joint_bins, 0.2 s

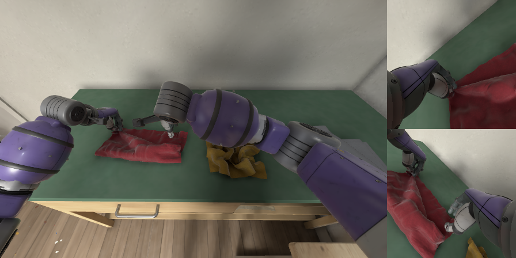R joints 86 12 -71 104 31 -91 62, 494 83 219, -1 -1 -100, 96 27 -1, 27, tips 15 28 124, 21 68 125, 4 70 125, -12 70 121. L joints 46 41 -12 100 39 -73 12, 550 310 159, 0 0 -100, -100 8 0, 0, tips 15 -53 119, 24 -53 124, 5 -58 125, -13 -53 122. Torso joints 434. Base. Head 0 49. Camera 163 0 605, 66 0 -75, 0 -100 0

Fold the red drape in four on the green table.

130 127 128 120 137 145 107 61 127 125 129 129 130 129 128 129 128 128 127 128 128 128 128 128 128 128 128 0 128 128 128 128 128 128 128 128 128 128 128 128 128 128 128 128 128 128
